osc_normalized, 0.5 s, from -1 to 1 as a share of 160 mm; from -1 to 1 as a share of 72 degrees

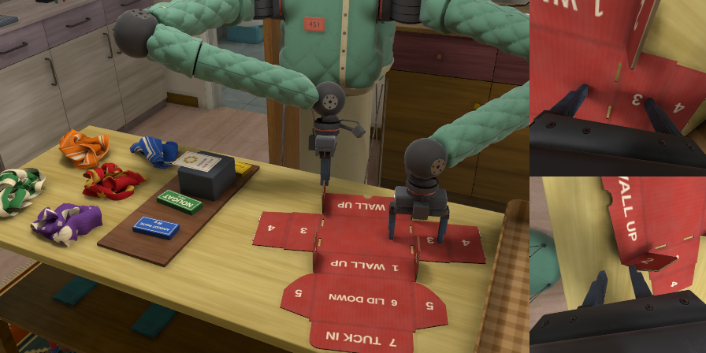R 601 48 57, 25 1 -97, 97 3 25, 39. L 757 280 15, 0 0 -100, -3 100 0, 100. Base. Camera 1838 185 825, -83 -20 -52, -21 98 -4

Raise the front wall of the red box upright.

[0.364, 0.008, 0.120, 0.000, 0.000, 0.000, 0.28, 0.000, 0.000, 0.000, 0.000, 0.000, 0.000, -0.83, 0.000, 0.000, 0.000]
